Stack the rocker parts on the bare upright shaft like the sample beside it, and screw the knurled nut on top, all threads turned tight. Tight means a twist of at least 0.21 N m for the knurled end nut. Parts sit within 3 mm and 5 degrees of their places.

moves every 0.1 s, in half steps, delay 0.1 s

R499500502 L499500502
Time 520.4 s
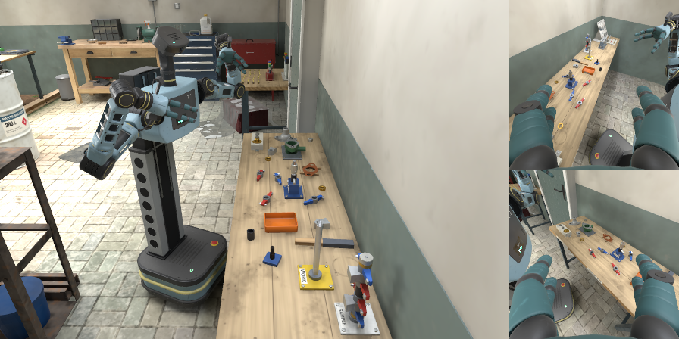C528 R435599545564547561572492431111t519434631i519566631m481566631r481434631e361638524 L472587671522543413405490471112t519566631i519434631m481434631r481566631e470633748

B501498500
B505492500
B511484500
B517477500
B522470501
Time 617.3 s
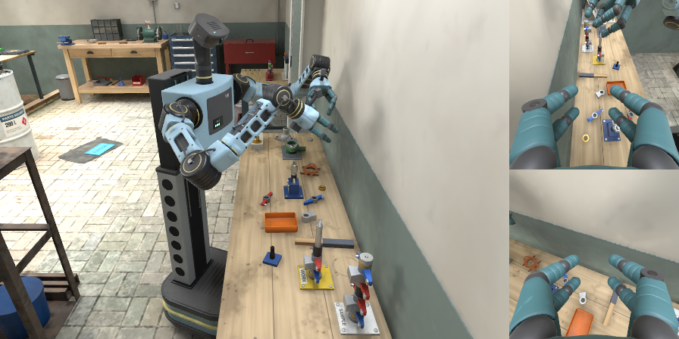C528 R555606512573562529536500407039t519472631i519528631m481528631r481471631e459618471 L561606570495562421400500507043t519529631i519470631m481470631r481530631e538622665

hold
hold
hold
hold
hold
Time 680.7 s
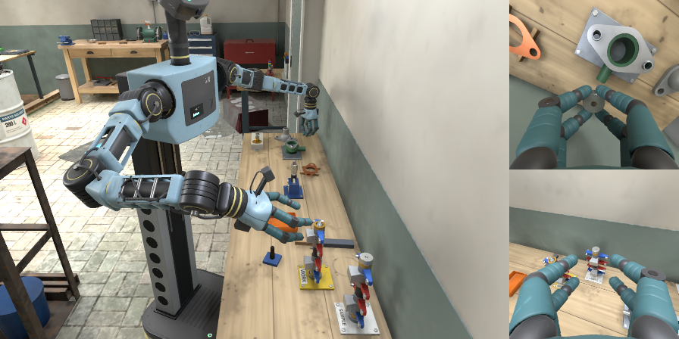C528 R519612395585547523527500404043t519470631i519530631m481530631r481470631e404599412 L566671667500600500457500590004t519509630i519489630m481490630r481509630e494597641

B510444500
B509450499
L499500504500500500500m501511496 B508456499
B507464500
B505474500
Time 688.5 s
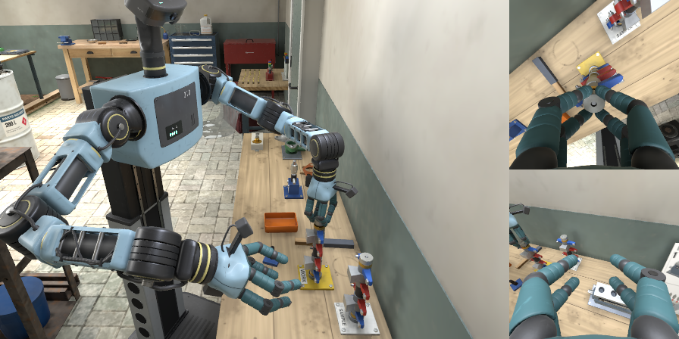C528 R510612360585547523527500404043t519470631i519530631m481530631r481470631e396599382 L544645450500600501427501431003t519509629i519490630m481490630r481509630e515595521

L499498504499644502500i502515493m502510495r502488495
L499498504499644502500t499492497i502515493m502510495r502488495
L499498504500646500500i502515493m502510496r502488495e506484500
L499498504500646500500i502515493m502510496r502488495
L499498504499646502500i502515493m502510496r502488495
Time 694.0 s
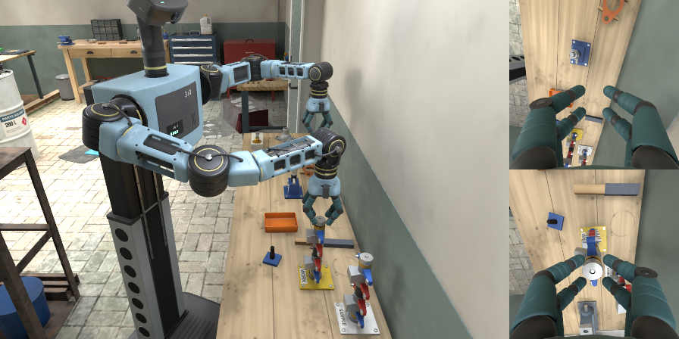C528 R544644451499600500600501492024t519480631i519520631m481520631r481481631e472593424 L557625563500600500599500516024t518520631i519480631m481480631r481521631e496575610

R496498499 L496498499
hold
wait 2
R495498496 L497498495
R494498495
hold
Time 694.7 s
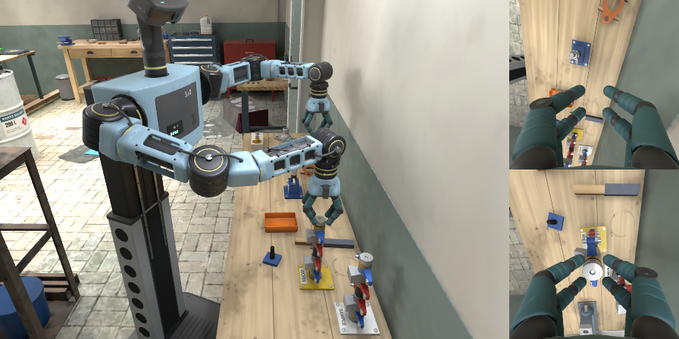C528 R544644451500600500600500492024t519480631i519520631m481520631r481481631e472593424 L557625563500600500599500515024t518520631i519480631m481480631r481521631e496575610

L495498496
hold
hold
hold
R497498500500468500500
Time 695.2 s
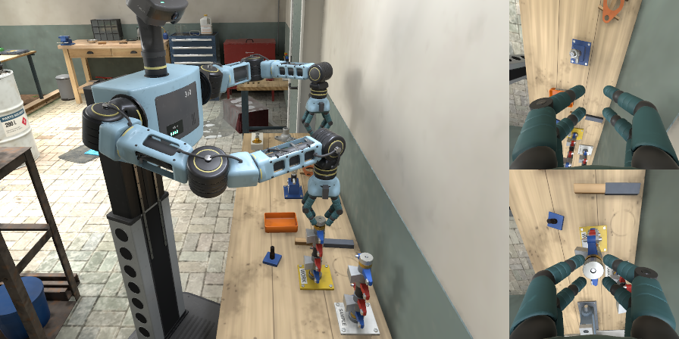C528 R544644450500600500600500492024t519480631i519520631m481520631r481481631e472594423 L557625563500600500599500515024t518520631i519480631m481480631r481521631e496575610

R496498499500436500500
R496498499501400498500
R497500497501376498500e502486494
R497498497500362500500
R496498499498356499500
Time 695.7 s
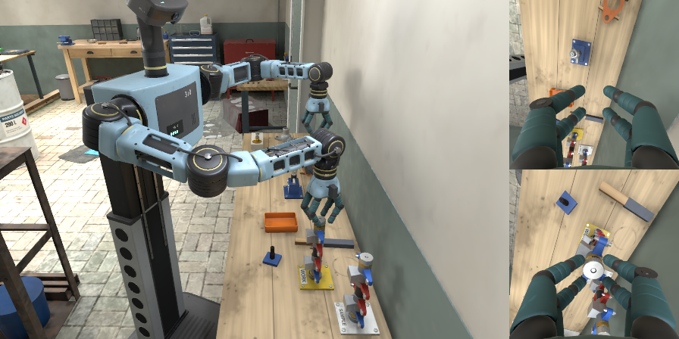C528 R544645450500600500582500557024t519480631i519520631m481520631r481480631e472592422 L557625563500600500599500515024t518520631i519480631m481480631r481521631e496576610

R497498500500354500500
R497498500500354500500
R496498499500354500500
R496498499500354500500
R496498499500354500500e503486500
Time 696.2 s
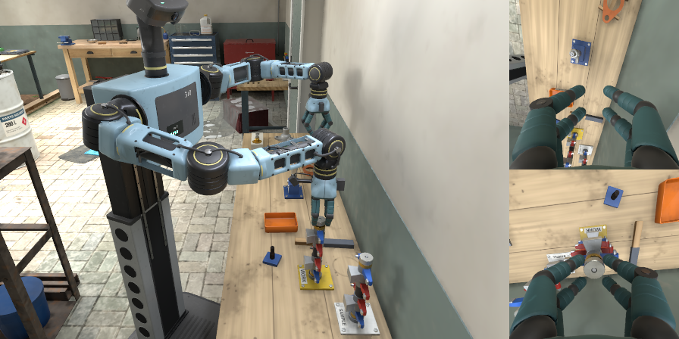C528 R544644450500600500491500600024t519480631i519520631m481520631r481480631e472590421 L557625563500600500599500515024t518520631i519480631m481480631r481521631e496576610

R496500499500354500500
R497500497498354499500
R497498497498354499500
R497498500500354500500
R496498499500356500500t500506500i500495500m500495500r500504500
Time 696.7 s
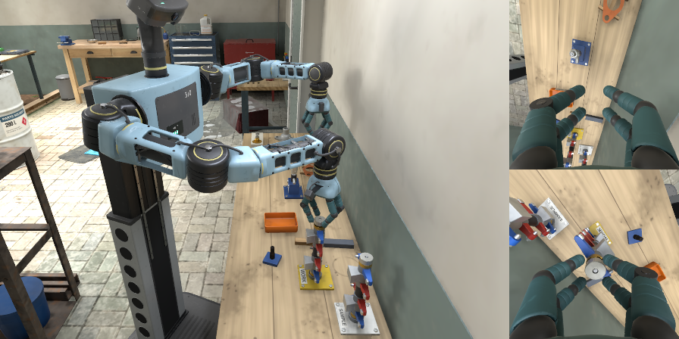C528 R544644450500600500409500541024t519480631i519520631m481520631r481480631e473588421 L557625563500600500599500515024t518520631i519480631m481480631r481521631e496576610

R496498499500376500500
R496498499500404500500t500506500i500495500m500495500r500504500e502488501
R496500499500440500500t500506500i500495500m500495500r500504500
Rt500506500i500495500m500499500r500504500
Rt500506500i500495500m500501500r500504500
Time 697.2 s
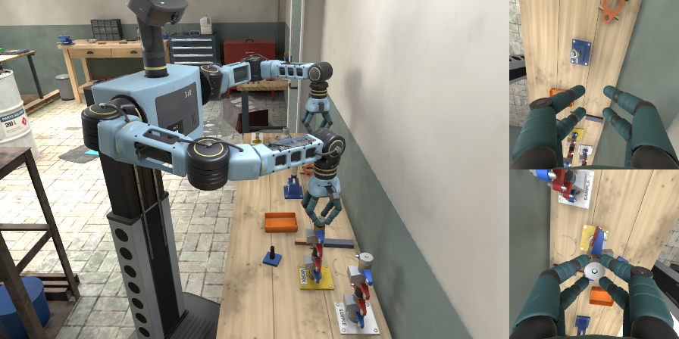C528 R544644450500600500402500478009t519488632i519514631m481514631r481486631e473587421 L557625563500600500599500515024t518520631i519480631m481480631r481521631e496576610

Rt500500499i500499500m500501500r500504500
Rr500505500
Rt500506498i500492497m500492498r500506498
Rt500511496i500486494m500486495r500511495
R496498499500504500500t500511496i500485494m500485494r500513494
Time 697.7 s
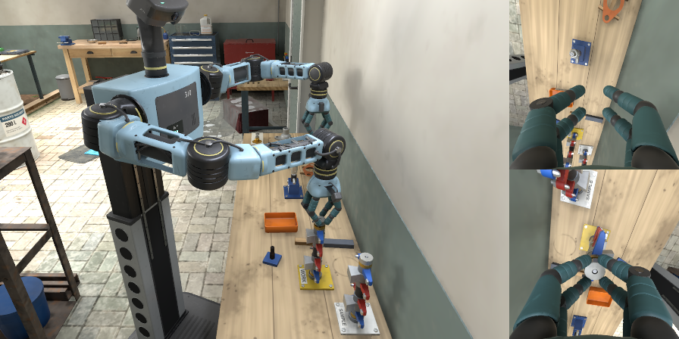C528 R544644450500600500403500477001t519492630i519510631m481514631r481488631e473587421 L557625563500600500599500515024t518520631i519480631m481480631r481521631e496576610

R497498500500530500500i500487494
R497500500501562498500
R498502499501598498500t500504499i500493497m500492497r500508497
R498502499500624500500i500492497m500492497r500507497
R498502499500640500500t500506498i500490496m500490496r500508496
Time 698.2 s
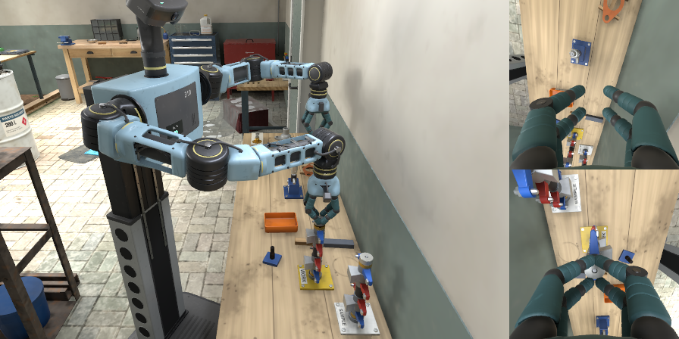C528 R544644450500600500403500524000t519495630i519507630m481509629r481493629e473588421 L556625563500600500599500515024t518520631i519480631m481480631r481521631e496576610

R497502500500646500500t500507497i500489495m500489495r500509495
R497502500500648500500i500487494m500488495r500510495e500506506
R498502499500648500500t499508496i500486493m500487494r500512494
R498502499500648500500i500485493m500486493r500513494
R498502499500648500500t499509495i500485492m500485492r500513493
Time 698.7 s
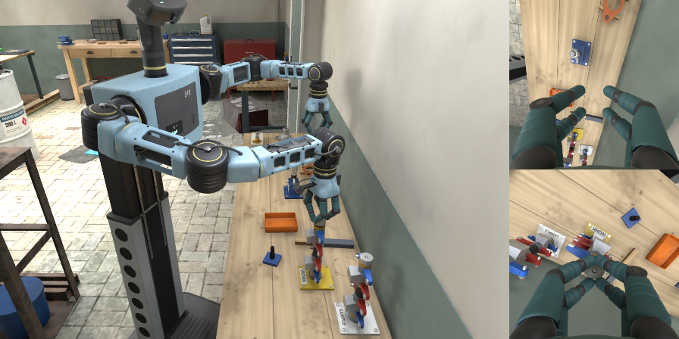C528 R544644450500600500472500596000t519496629i519507630m481509629r481493629e472589421 L556625563500600500599500515024t518520631i519480631m481480631r481521631e496576610

R500502500501648498500m500485493
R500502500501648498500e502504504
R500502500501648498500
R501502498500648500500
R500502497500648500500t500509496r500514493
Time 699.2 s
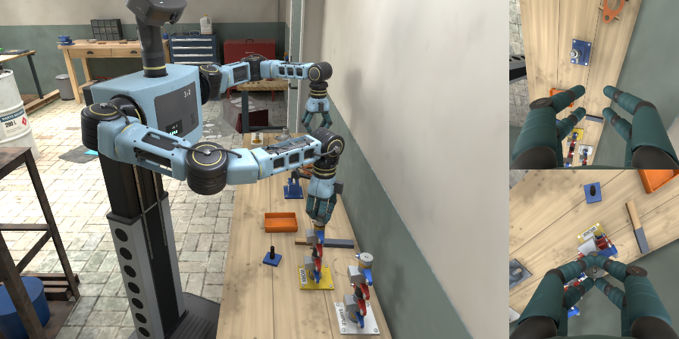C528 R543644450500600500570500571000t519495629i519507630m481508629r481492629e472591422 L556625563500600500599500515024t518520631i519480631m481480631r481521631e496576610

R500502497500648500500
R500502497501648498500
R500502497501648498500
R500502497501648498500e500508506
R500502497501648498500
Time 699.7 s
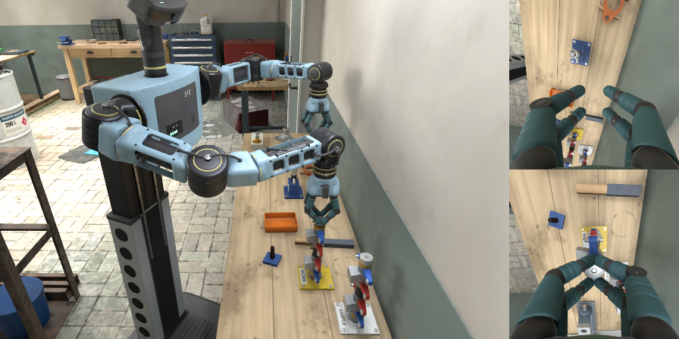C528 R544644450500600500596500474000t519496629i519507629m481508629r481492629e472594423 L557625563500600500599500515024t518520631i519480631m481480631r481521631e496576610

R500502497500648500500
R500502497500648500500
R500502497498648499500
R500502497500648497500
R497502497500648497500e500512506
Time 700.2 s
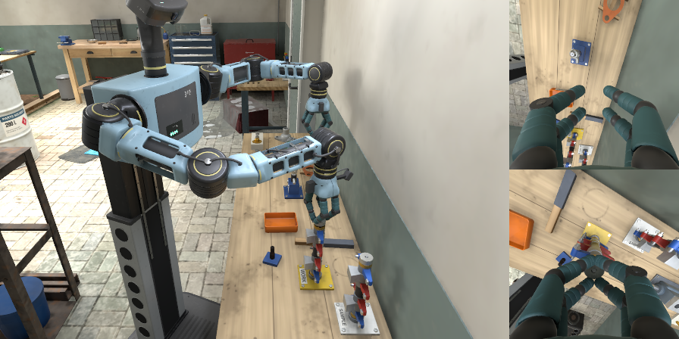C528 R544644450499600500534500406000t519496629i519507629m481508629r481492629e472595425 L557625563500600500599500515024t518520631i519480631m481480631r481521631e496576610

R498502496500644497500
R498502499500626500500t499503498i500492495m500492496r500508496
R498502499500600500500t499492501i500504500m500503500r500497500
R498502499500562500500t500485502i500512502m500511502r500489502
R497502497498532499500t500485502i500514502m500513502r500487502
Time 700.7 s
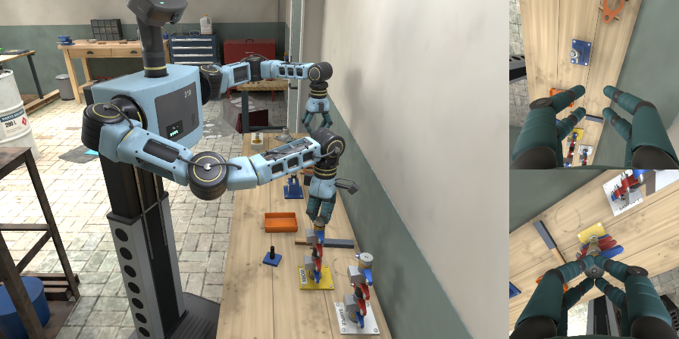C528 R544644450500600500445500416002t519490630i519509629m481510629r481491629e471598426 L557625563500600500599500515024t518520631i519480631m481480631r481521631e496576610

R497502497t500489501i500515502m500513502r500486503
Rt500496500i500507501m500510501r500493501
Ri500502500m500503500r500498500
Ri500499500m500499500
Rr500501500
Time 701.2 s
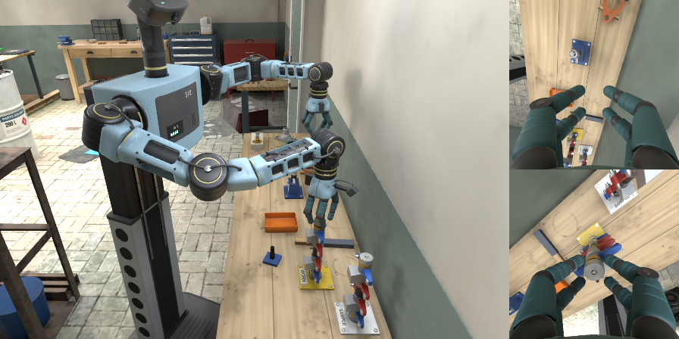C528 R544645450500600500441500419025t519480631i519521631m481522631r481479631e471599426 L557625563500600500599500515024t518520631i519480631m481480631r481521631e496576610

R497500500500494500500
R497500500500470500500
R496498499500438500500
R496498499500402500500
R496498499500376500500
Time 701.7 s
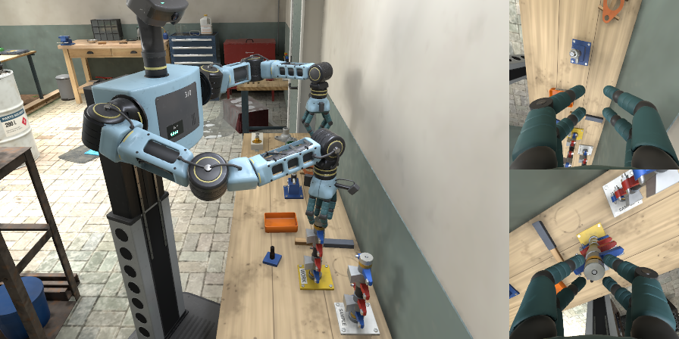C528 R544645450500600499467499406024t519480631i519520631m481520631r481480631e471598426 L557625563500600500599500515024t518520631i519480631m481480631r481521631e496576610

R497498497500362500500
R497498497500356500500e504482493
R497498497500354500500
R496500499500354500500
R497498500502354501500
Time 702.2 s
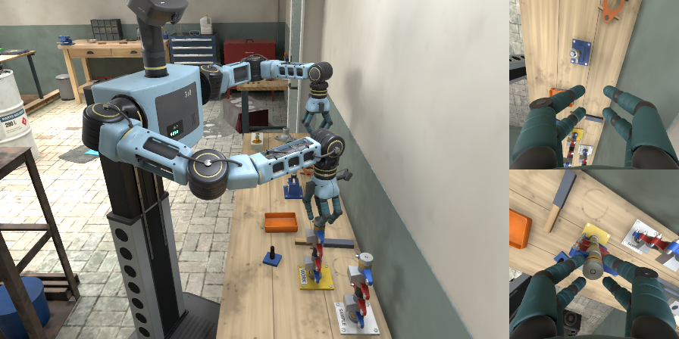C528 R544645450500600499564499423024t519480631i519520631m481520631r481480631e472595424 L557625563500600500599500515024t518520631i519480631m481480631r481521631e496576610

R497498500500354500500
R496498499500354500500e505480494
R496500499500354500500
R497498497500354500500
R496498499500354500500
